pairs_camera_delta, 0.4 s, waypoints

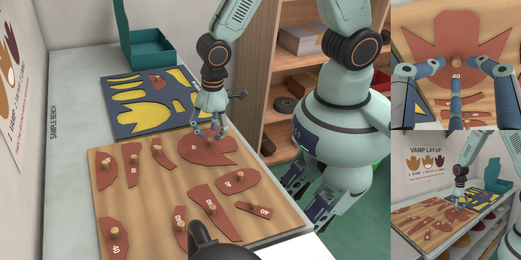R 46 5 941, 0 81 59, -34 55 -76, 38, tips 0 -27 147, 24 13 147, -24 13 147. Base. Camera 621, -1 -81 -59

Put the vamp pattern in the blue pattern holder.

position x=-2 y=+27 z=+17 rotation rx=+0.0 ry=+0.4 rz=+0.1 grip=-32 thumb thumb_x=+0 thumb_y=+13 thumb_z=-1 index index_x=-13 index_y=-7 index_z=-2 middle middle_x=+13 middle_y=-7 middle_z=-2 | base forward=+0 left=+0 turn_left=+0.0
